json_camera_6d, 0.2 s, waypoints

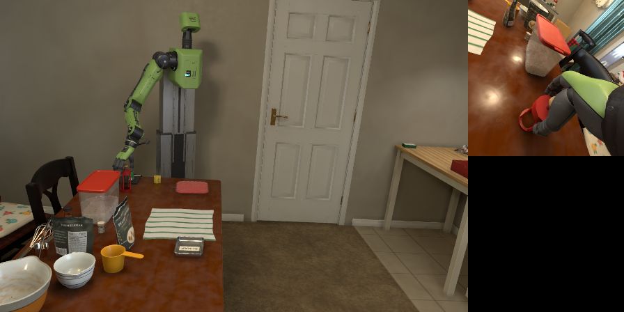R -584 85 1958, -7 96 28, -43 23 -87, 73, tips 15 3 124, 21 91 125, 4 91 125, -12 91 121. Base. Camera 773, 6 -96 -28
{"arm": {"position": [-0.584, 0.085, 1.958], "rotation": [0.899, 0.180, -0.399, -0.433, 0.229, -0.872], "gripper": 0.073, "thumb": [0.015, 0.003, 0.124], "index": [0.021, 0.091, 0.125], "middle": [0.004, 0.091, 0.125], "ring": [-0.012, 0.091, 0.121]}, "base": [0.000, 0.000, 0.000]}

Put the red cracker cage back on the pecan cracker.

{"arm": {"position": [-0.584, 0.085, 1.958], "rotation": [0.898, 0.180, -0.401, -0.434, 0.227, -0.872], "gripper": 0.062, "thumb": [0.015, 0.012, 0.124], "index": [0.021, 0.083, 0.125], "middle": [0.004, 0.083, 0.125], "ring": [-0.012, 0.082, 0.121]}, "base": [0.000, 0.000, -0.001]}
